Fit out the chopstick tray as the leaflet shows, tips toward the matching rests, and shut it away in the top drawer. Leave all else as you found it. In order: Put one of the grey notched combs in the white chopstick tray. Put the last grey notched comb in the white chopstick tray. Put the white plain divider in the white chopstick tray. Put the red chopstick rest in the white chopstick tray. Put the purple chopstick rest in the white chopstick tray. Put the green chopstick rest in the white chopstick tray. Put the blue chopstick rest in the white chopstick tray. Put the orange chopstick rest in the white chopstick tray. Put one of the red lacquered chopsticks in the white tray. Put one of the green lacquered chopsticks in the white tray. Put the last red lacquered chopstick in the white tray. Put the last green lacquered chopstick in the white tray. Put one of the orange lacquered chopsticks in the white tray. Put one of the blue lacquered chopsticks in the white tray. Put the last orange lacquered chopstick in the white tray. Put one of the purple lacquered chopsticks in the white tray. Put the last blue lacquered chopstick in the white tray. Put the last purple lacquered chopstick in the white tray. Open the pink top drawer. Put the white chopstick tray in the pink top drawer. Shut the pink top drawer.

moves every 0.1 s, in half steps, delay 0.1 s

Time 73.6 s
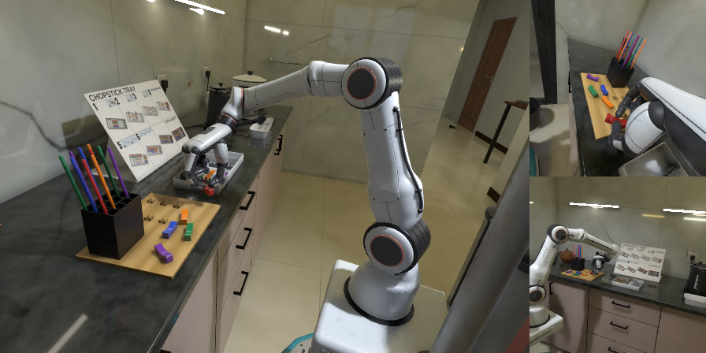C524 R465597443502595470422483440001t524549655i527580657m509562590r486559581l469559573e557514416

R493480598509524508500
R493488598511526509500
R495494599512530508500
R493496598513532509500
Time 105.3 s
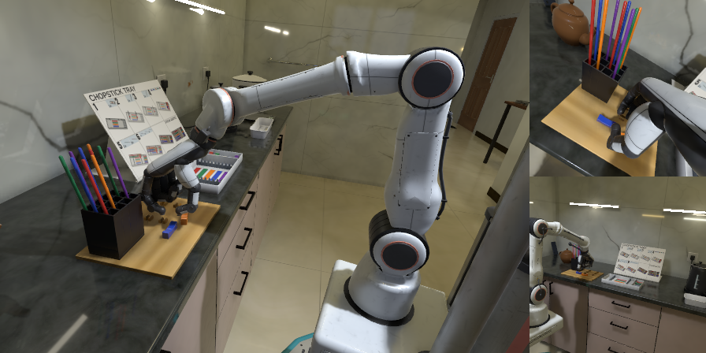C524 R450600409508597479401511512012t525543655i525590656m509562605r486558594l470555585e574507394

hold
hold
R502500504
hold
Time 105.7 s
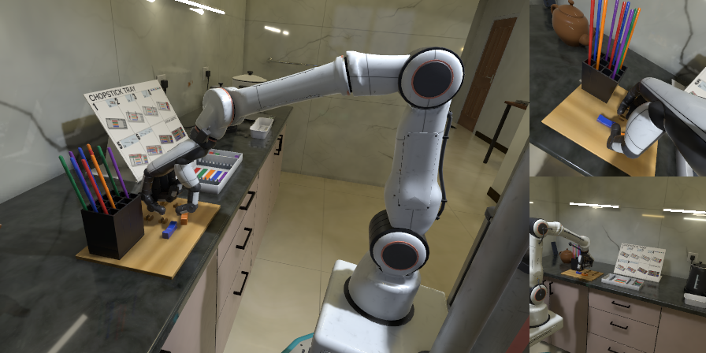C524 R450600409508597478401510512012t525543655i525590656m509562605r486558594l470555585e574507394

hold
hold
R500510486500502500500
R497520472500504500500
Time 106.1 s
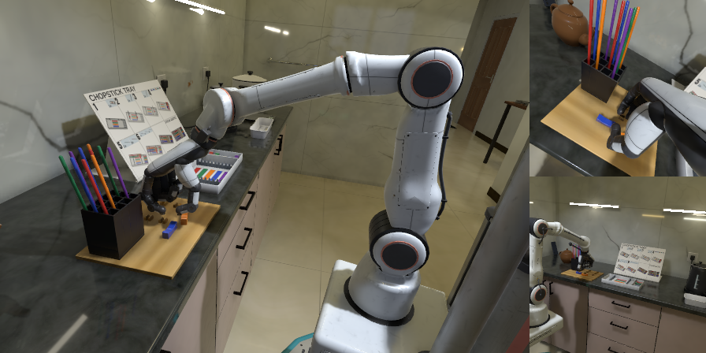C524 R450600409507597478401510513012t525543655i525590656m509562605r486558594l470555585e574507394

R497526472500504500500
R498524482
R501522491
R502520497
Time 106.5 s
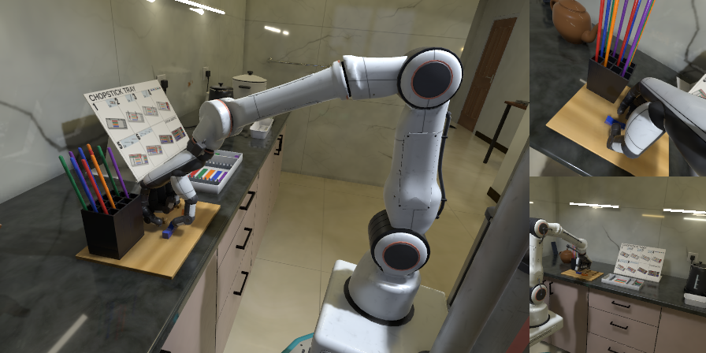C524 R449606404507597478402511515012t525543655i525590656m509562605r486558594l470555585e573508394

R503512499
hold
hold
Rt500502500i500497500
R500500500500502500500t500505500i501495500
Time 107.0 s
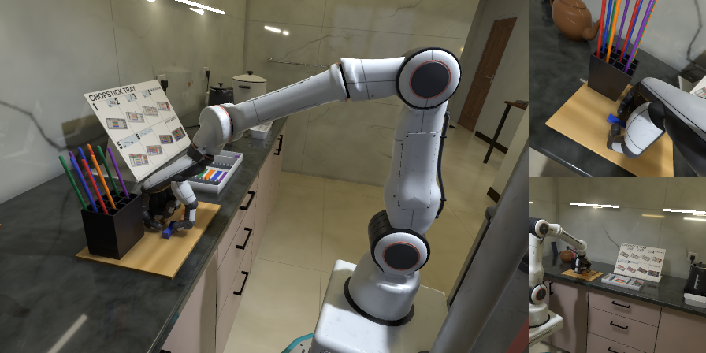C524 R449608403507597478402511515012t525543655i525590656m509562605r486558594l470555585e572508394

hold
Ri501495500
Rt500502500i500495500
Rt500502500i500495500
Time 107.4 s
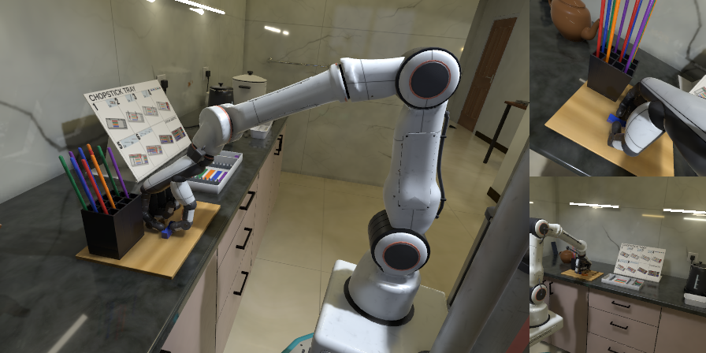C524 R449609403507597478402511516004t525548655i526584657m509562605r486558594l470555585e572508394

Rt499503500i500495500
Rt500498500i501495500
Rt500501499i500499499
Rt501504498i501497498m500500497r500500498l500501498
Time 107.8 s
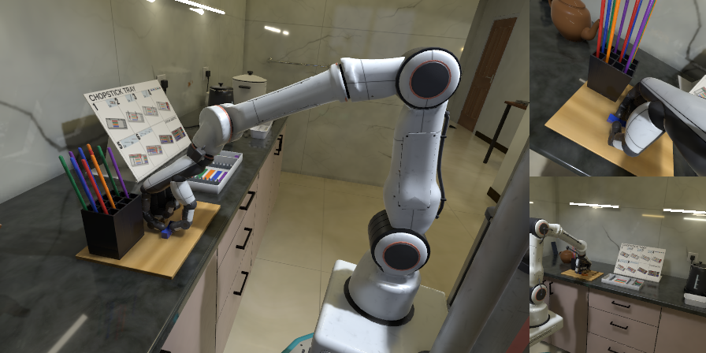C524 R449608403507597478402511516002t524548655i526580657m509562605r486558594l470555585e572508394

Rm500499495r500500496l501500496
Rt501506498i501496498l501500496
Rm500500495r499500496l501501496
Rt500507498i500495498m500500495r499500496l500501496
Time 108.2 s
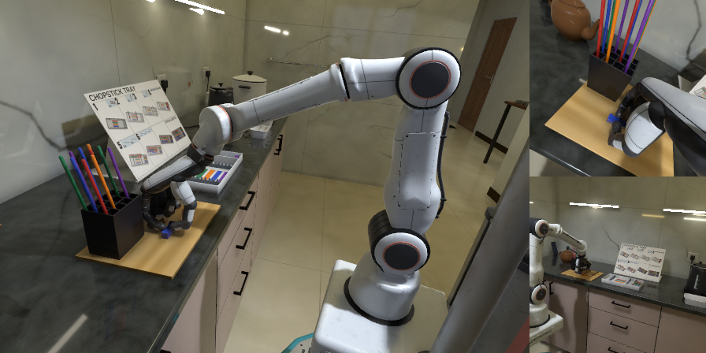C524 R449608403507597478402511516001t525549655i526580657m509561601r486557590l470556581e572508394

Ri501494497r500500496
R502494501t501508497m500500496r500501496l500501497
R502474504i501493496m500500496r500501496l501501497
R504452512
